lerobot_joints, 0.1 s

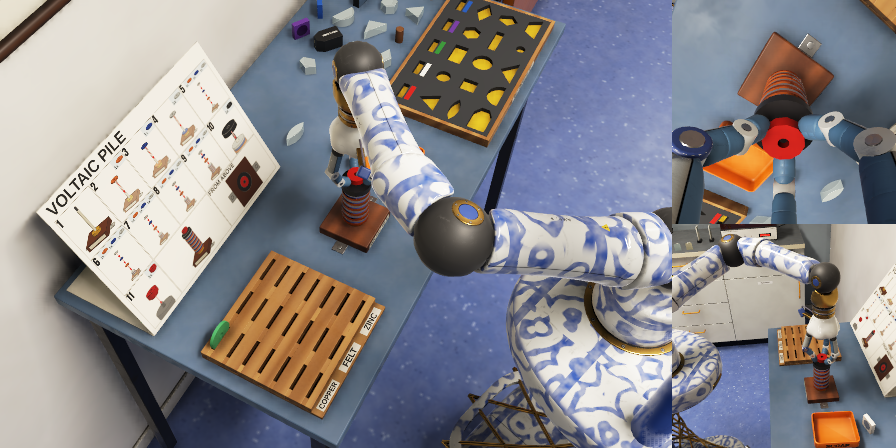R joints -61 72 -87 93 -109 -85 128, 543 128 141, 0 -1 -100, 93 37 0, 25, tips 0 -20 147, 18 10 146, -17 10 146. Torso joints 569. Base. Camera -32 725 1171, 42 -40 -82, -69 -72 0
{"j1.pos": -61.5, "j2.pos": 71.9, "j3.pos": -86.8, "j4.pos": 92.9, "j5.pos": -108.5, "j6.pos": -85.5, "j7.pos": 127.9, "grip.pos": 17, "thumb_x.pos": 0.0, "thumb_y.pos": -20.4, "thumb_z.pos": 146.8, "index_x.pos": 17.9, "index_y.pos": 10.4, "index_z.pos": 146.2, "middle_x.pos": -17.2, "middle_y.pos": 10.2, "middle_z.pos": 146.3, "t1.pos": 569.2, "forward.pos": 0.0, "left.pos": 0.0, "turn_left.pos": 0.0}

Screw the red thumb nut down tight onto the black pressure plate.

{"j1.pos": -61.3, "j2.pos": 73.4, "j3.pos": -88.4, "j4.pos": 93.0, "j5.pos": -106.8, "j6.pos": -87.2, "j7.pos": 153.1, "grip.pos": 7, "thumb_x.pos": 0.0, "thumb_y.pos": -6.5, "thumb_z.pos": 140.6, "index_x.pos": 2.5, "index_y.pos": 1.3, "index_z.pos": 138.3, "middle_x.pos": -4.2, "middle_y.pos": -2.5, "middle_z.pos": 138.3, "t1.pos": 569.3, "forward.pos": 0.0, "left.pos": 0.0, "turn_left.pos": 0.0}
